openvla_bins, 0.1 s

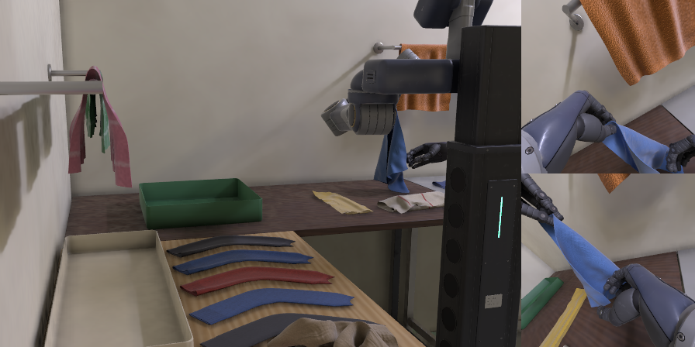R 539 -51 2046, -85 43 -29, -39 -17 90, 32, tips 15 23 125, 21 70 126, 4 70 125, -12 71 122, -27 73 109. L 462 -232 2059, 0 87 49, 25 48 -84, 0, tips 15 -38 126, 21 -52 126, 4 -50 126, -12 -47 122, -28 -49 110. Base. Camera 468, 0 -98 -19

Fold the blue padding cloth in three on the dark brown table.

125 130 127 128 128 128 85 128 128 128 128 128 128 128 128 128 128 128 128 128 128 128 128 128 128 128 128 128 0 128 128 128 128 128 128 128 128 128 128 128 128 128 128 128 128 128 128
